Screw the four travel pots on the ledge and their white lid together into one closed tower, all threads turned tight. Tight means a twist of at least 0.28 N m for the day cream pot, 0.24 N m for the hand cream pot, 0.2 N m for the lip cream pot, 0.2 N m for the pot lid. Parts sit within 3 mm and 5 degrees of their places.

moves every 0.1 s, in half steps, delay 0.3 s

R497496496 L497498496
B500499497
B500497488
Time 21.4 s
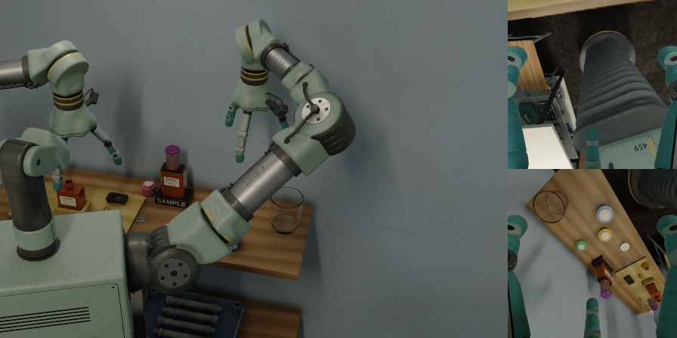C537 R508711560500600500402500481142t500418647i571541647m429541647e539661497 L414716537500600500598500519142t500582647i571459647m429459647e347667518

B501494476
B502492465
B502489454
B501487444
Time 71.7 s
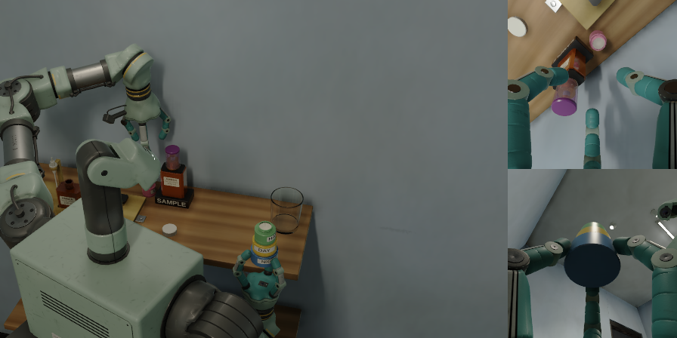C537 R516753508500400500459500409052t500466646i530516646m470517646e516801438 L441748603506599512408501540060t500538647i533481646m467481647e375698563

R502498496501566498500e504498506 L496582500
R502496496501546498500 L498552499
Re504498506 L499526497
R499496497502510501500t499521492i479487491m524482488
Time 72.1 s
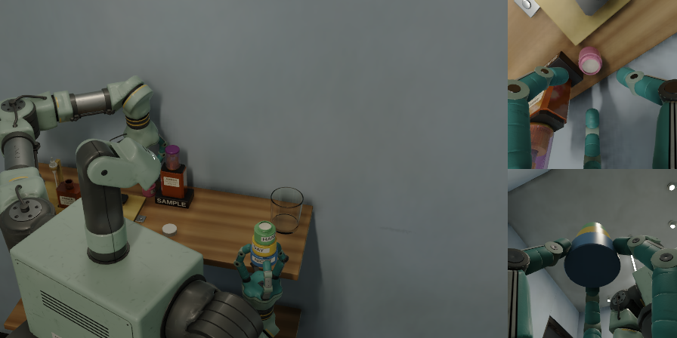C537 R516753508500400500420499441052t500466646i530516646m470517646e516801437 L438770606505599512406501534060t500538647i533481646m467481647e374710564

hold
hold
hold
R502498496
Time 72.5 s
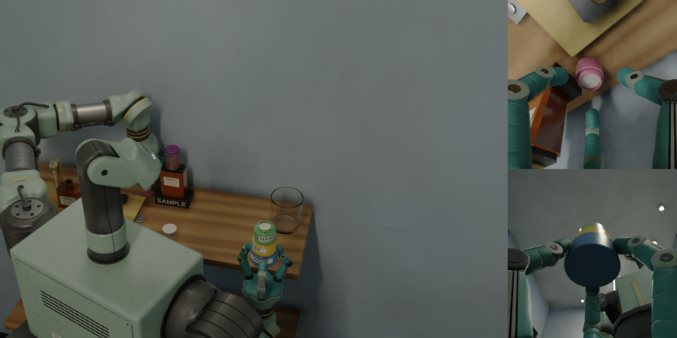C537 R516752508500400500409500458052t500466646i530516646m470517646e516801438 L438777607505599513406501534060t500538647i533481646m467481647e373713564

hold
L502494496
L504494496
hold
L503496495
hold
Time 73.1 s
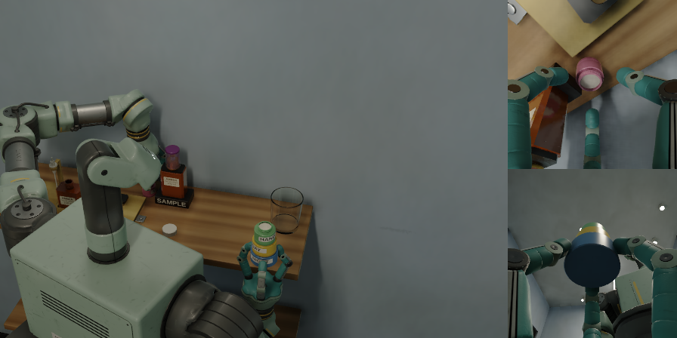C537 R516753508500400500409500458052t500466646i530516646m470517646e516801438 L438777607505599513406501534060t500538647i533481646m467481647e373713564

hold
hold
L501512498t500495500i496503500m505503500
L501528498
L501538498t500495500i496502500m505503500
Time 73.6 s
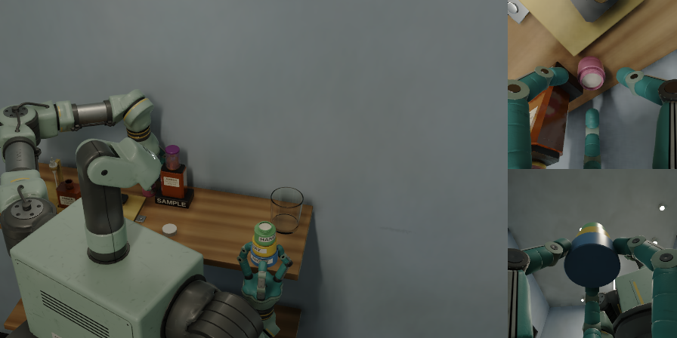C537 R516753508500400500409500458052t500466646i530516646m470517646e516801438 L438777606505599513406501534060t500538647i533481646m467481647e374713564

L501538498t500495500i496502500m505503500
L500530496t500495500i496502500m505503500
L500520496t500495500i496502500m505503500
L500510496t500495500i496502500m505503500
